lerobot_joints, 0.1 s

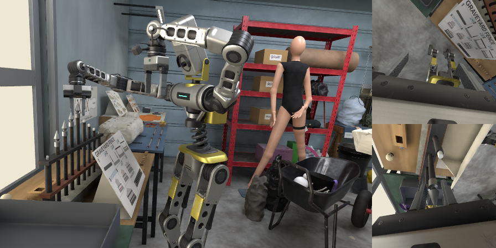R joints 96 30 -80 64 -76 90 133, 566 -136 381, 4 34 -94, -99 11 0, 32. L joints 145 44 -113 105 131 -98 56, 358 188 505, 0 0 -100, 0 -100 0, 110. Torso joints 466. Base. Camera 733 966 541, -55 -82 -17, -83 55 7
{"right_j1.pos": 95.8, "right_j2.pos": 29.5, "right_j3.pos": -80.3, "right_j4.pos": 64.2, "right_j5.pos": -76.0, "right_j6.pos": 89.8, "right_j7.pos": 133.3, "right_grip.pos": 29, "left_j1.pos": 145.4, "left_j2.pos": 43.7, "left_j3.pos": -113.3, "left_j4.pos": 105.1, "left_j5.pos": 131.2, "left_j6.pos": -97.6, "left_j7.pos": 55.9, "left_grip.pos": 100, "t1.pos": 465.8, "forward.pos": 0.0, "left.pos": 0.0, "turn_left.pos": 0.0}

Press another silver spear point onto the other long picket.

{"right_j1.pos": 98.4, "right_j2.pos": 30.1, "right_j3.pos": -79.4, "right_j4.pos": 63.1, "right_j5.pos": -75.1, "right_j6.pos": 93.0, "right_j7.pos": 131.8, "right_grip.pos": 29, "left_j1.pos": 145.4, "left_j2.pos": 43.7, "left_j3.pos": -113.3, "left_j4.pos": 105.1, "left_j5.pos": 131.2, "left_j6.pos": -97.6, "left_j7.pos": 56.0, "left_grip.pos": 100, "t1.pos": 465.9, "forward.pos": 0.0, "left.pos": 0.0, "turn_left.pos": 0.0}
